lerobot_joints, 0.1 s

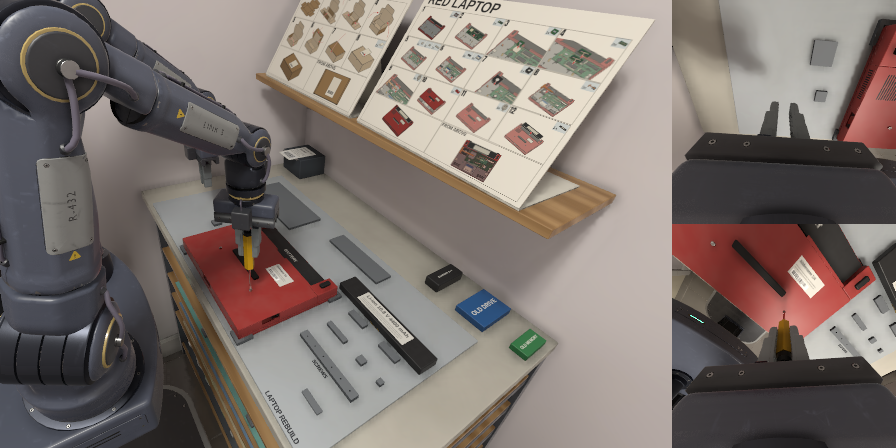R joints -61 24 -40 111 -4 58 -25, 368 -81 154, 0 0 -100, 77 -64 0, 16. L joints -32 27 -57 105 5 52 -22, 420 322 103, 0 0 -100, 0 -100 0, 15. Torso joints 457. Base. Camera 134 -632 620, 53 64 -55, 81 -58 10
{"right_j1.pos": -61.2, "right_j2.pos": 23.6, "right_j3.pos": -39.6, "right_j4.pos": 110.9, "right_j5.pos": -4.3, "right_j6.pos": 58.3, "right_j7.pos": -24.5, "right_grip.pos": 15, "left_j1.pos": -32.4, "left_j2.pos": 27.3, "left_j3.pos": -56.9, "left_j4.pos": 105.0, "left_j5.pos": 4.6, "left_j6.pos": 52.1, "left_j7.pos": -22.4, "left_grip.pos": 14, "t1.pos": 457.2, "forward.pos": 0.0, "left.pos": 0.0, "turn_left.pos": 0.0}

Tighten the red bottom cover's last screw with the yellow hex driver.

{"right_j1.pos": -55.1, "right_j2.pos": 21.8, "right_j3.pos": -31.6, "right_j4.pos": 110.9, "right_j5.pos": -8.1, "right_j6.pos": 58.9, "right_j7.pos": -51.5, "right_grip.pos": 0, "left_j1.pos": -32.4, "left_j2.pos": 27.3, "left_j3.pos": -56.9, "left_j4.pos": 105.0, "left_j5.pos": 4.6, "left_j6.pos": 52.1, "left_j7.pos": -22.4, "left_grip.pos": 14, "t1.pos": 457.2, "forward.pos": 0.0, "left.pos": -0.1, "turn_left.pos": 0.0}
